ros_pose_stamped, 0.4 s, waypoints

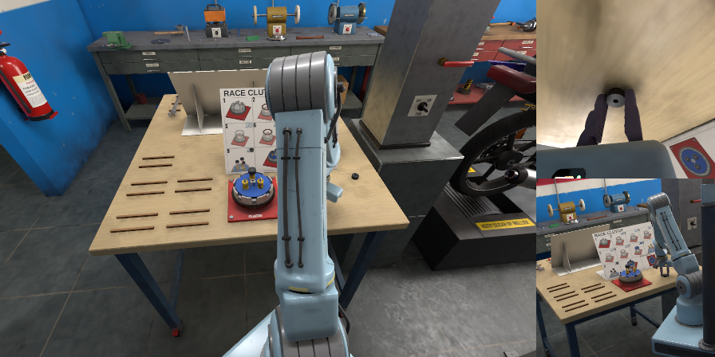R 334 -343 15, 0 -1 -100, 98 18 0, 25. Head -40 42. Camera 4 131 611, 57 -48 -67, -64 -76 0
pose: {position: {x: 0.3338, y: -0.3434, z: 0.0145}, orientation: {x: 0.642, y: 0.767, z: -0.005, w: 0.004}}
gripper: {position: 0.0247}
head: {pan: -0.700, tilt: 0.732}

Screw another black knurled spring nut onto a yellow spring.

pose: {position: {x: 0.3320, y: -0.3392, z: 0.0244}, orientation: {x: 0.625, y: 0.781, z: -0.005, w: 0.004}}
gripper: {position: 0.0154}
head: {pan: -0.697, tilt: 0.733}
